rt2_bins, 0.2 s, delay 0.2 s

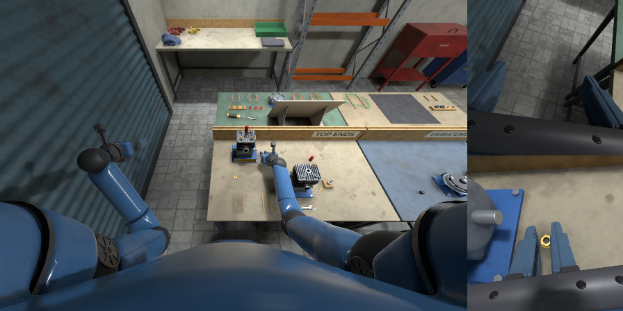R 678 -194 20, 75 17 -64, 21 -98 -1, 18. L 520 438 323, 78 12 -62, 16 -99 0, 94. Base. Head 0 56. Camera 101 0 852, 56 0 -83, 0 -100 0

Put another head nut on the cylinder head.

0 128 128 134 128 128 128 236 128 128 128 128 128 128 0 128 128 128 128 128
